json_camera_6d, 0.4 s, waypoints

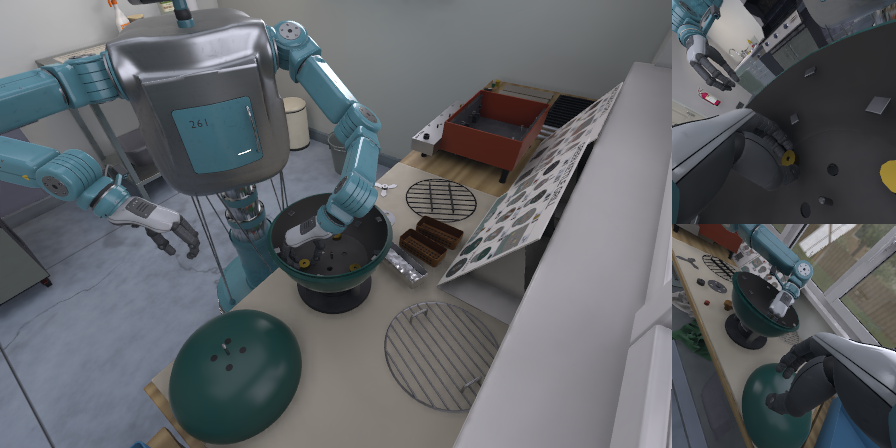R -314 53 683, 15 73 66, 97 3 -25, 33, tips 15 23 124, 23 71 125, 7 71 125. L -71 86 776, 0 74 67, 100 -6 7, 21, tips 15 -30 123, 24 -66 125, 6 -65 125. Base. Camera 1492, -5 -73 -68
{"right": {"position": [-0.314, 0.053, 0.683], "rotation": [0.198, -0.679, 0.707, 0.969, 0.026, -0.247], "gripper": 0.033, "thumb": [0.015, 0.023, 0.124], "index": [0.023, 0.071, 0.125], "middle": [0.007, 0.071, 0.125]}, "left": {"position": [-0.071, 0.086, 0.776], "rotation": [-0.096, -0.665, 0.740, 0.995, -0.061, 0.075], "gripper": 0.021, "thumb": [0.015, -0.030, 0.123], "index": [0.024, -0.066, 0.125], "middle": [0.006, -0.065, 0.125]}, "base": [0.000, 0.000, 0.000]}

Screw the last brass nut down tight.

{"right": {"position": [-0.314, 0.052, 0.683], "rotation": [0.198, -0.678, 0.708, 0.969, 0.026, -0.246], "gripper": 0.033, "thumb": [0.015, 0.023, 0.124], "index": [0.023, 0.071, 0.125], "middle": [0.007, 0.071, 0.125]}, "left": {"position": [-0.070, 0.079, 0.772], "rotation": [-0.796, -0.407, 0.447, 0.605, -0.536, 0.589], "gripper": 0.027, "thumb": [0.016, -0.027, 0.123], "index": [0.024, -0.068, 0.125], "middle": [0.006, -0.068, 0.124]}, "base": [0.000, 0.000, 0.000]}
